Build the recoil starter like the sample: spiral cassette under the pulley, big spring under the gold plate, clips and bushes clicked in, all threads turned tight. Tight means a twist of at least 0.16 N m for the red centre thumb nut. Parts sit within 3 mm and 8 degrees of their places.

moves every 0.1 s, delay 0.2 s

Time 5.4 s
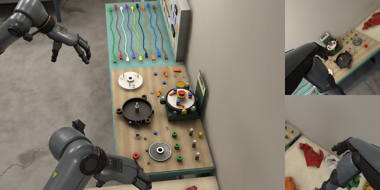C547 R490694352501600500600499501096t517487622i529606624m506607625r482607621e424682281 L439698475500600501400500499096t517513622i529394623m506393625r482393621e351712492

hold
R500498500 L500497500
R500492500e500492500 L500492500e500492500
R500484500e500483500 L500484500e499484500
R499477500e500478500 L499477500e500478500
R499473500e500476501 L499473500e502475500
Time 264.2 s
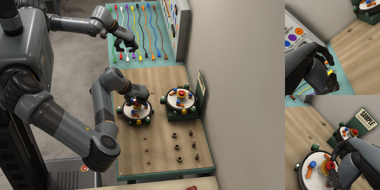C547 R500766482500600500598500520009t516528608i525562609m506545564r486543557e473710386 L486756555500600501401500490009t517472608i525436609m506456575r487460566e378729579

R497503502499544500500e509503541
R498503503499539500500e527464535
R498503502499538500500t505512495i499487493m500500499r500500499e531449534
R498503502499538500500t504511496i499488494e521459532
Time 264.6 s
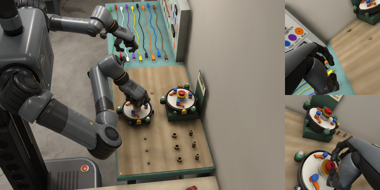C547 R499766482501600501585500448009t516528608i525563609m506545564r486543557e474720404 L486756555500600501401500490009t517472608i525436609m506456575r487460566e378729579

R499503502499528501500t502505499i500494498e511475522
R500502502500512501500t499500500i500500501m500500501r500500501
Rt499499500i500501500m500500501r500500501
Rt499498500i500502500
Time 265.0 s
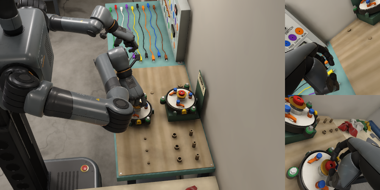C547 R499766482501600500550499413009t516528608i525563609m506545563r486543556e484703416 L486756555500600501401500490009t517472608i525436609m506456575r487460566e378729579

Rt499496500i500503499
Rt500495500i501504500
Rt500497500i500504500
Rt501499500m500499502r500499502
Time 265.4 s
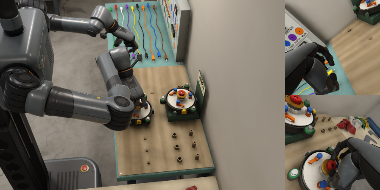C547 R499767483501600500548500412012t515526608i526565609m506545564r486543557e484703417 L486756555500600500401500490009t517472608i525436609m506456575r487460566e378729579

R500500500500491500500m500499505r500499505e504485499
R501500500500477500500t502501500m500500506r500498506e507473493
R502499499500463500500m500500506r500498506
R501500498500452500500t501500500m500500505r500499505e504470473
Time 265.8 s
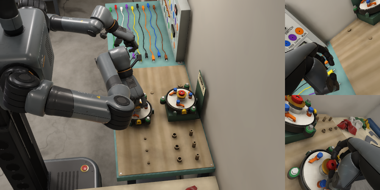C547 R499767483501600500552500415016t516524608i526569609m506544566r487542559e485701417 L486756555500600500401500490009t517472608i525436609m506456575r487460566e378729579

R501500498500446500500m500499504e500474463
R502499499501444500500
R501500500501445500500
R501500501501445500500m500500501e490474461
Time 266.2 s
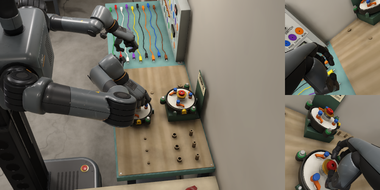C547 R500767482501600500594499465016t517524608i526569609m506544573r487540566e486688406 L486756555500600500401500490009t517472608i525436609m506456575r487460566e378729579

R501500501500445500500
R502499501500444500500e488474472
R501500501501444501500
R501500502501444501500e497466502
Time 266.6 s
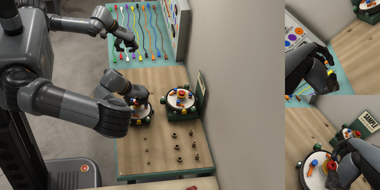C547 R500767483501600499589499545015t517524608i526569609m506544575r487540566e482678390 L486756555500600500401500490009t517472608i525436609m506456575r487460566e378729579

R501499503501445501500
R502499504501445501500
R502498503501446501500e507466554
R502498502500445500500
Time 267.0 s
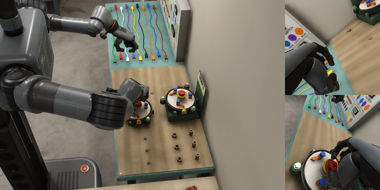C547 R499767483501600500526500596015t517524608i526569609m506544575r487540566e481664391 L486756555500600501401500490009t517472608i525436609m506456575r487460566e378729579

R500499501500445501500e508505541
R499499502500445501500e510525528
R499501500499445501500e510536521
R500501499499445500500e507533526
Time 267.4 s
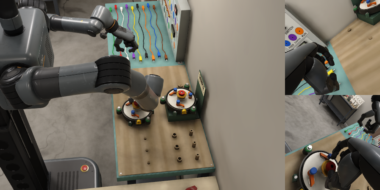C547 R499766484501600501447500585016t517524608i526569609m506544575r487540566e484656412 L486756555500600500401500490009t517472608i525436609m506456575r487460566e378729579

R500501500499445500500e503526534
R498500502499445500500
R498500502499445500500
R498500501499445500500
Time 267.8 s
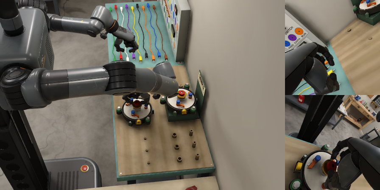C547 R499767483501600501402501520016t517524608i526569609m506544575r487540566e487669422 L486756555500600501401500490009t517472608i525436609m506456575r487460566e378729579

R499500501500445500500e492500532
R499500501500445500500e494501521
R499500501500449499500
R500500501500456499500e495491511
